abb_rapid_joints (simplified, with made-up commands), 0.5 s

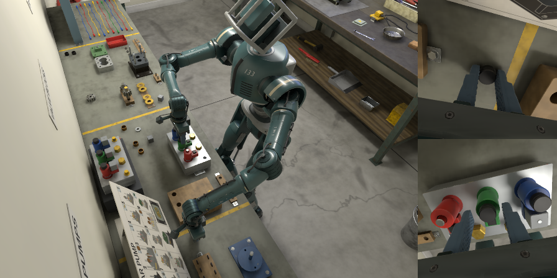R joints 81 10 -85 90 -99 93 -100, 430 25 131, 0 0 -100, 0 -100 0, 42. L joints 84 47 -112 55 102 -67 7, 550 429 16, 0 0 -100, 1 -100 0, 24. Torso joints 444. Base. Camera 726 898 1160, -30 -59 -75, -90 44 1
T_ROB_R: MoveAbsJ [81.2,10.5,-85.0,90.5,-98.7,93.4,-100.5], v10, fine, tool0;
T_ROB_R: g_MoveTo 41.7;
T_ROB_L: MoveAbsJ [84.2,46.8,-111.6,55.3,102.1,-66.9,7.1], v10, fine, tool0;
T_ROB_L: g_MoveTo 23.6;
Set_torso [443.7];
Set_base [0.0,0.0,0.0];

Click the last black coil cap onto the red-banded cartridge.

T_ROB_R: MoveAbsJ [82.4,10.5,-84.0,90.8,-97.4,94.7,-100.2], v30, fine, tool0;
T_ROB_R: g_MoveTo 41.6;
T_ROB_L: MoveAbsJ [87.1,48.5,-111.0,58.1,101.3,-69.6,8.3], v50, fine, tool0;
T_ROB_L: g_MoveTo 0.2;
